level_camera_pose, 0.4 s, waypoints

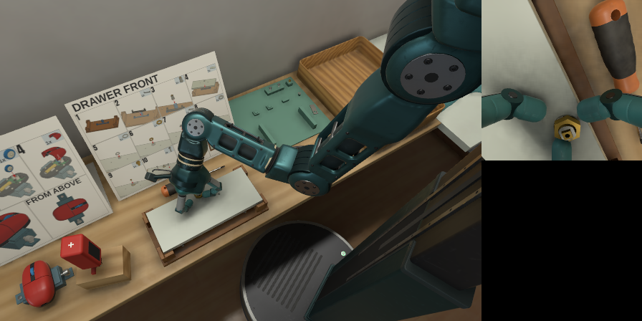R -105 773 366, 0 100 0, 42 0 91, 35, tips 0 -24 137, 21 12 136, -25 15 138. Base. Camera 831, 2 85 53, 100 -3 0
R474693341500600500542500591035t500500500i500500500m500500500 B500500500

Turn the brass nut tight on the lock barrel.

R476693343499600500541500591031t500500499i499500500m504497499
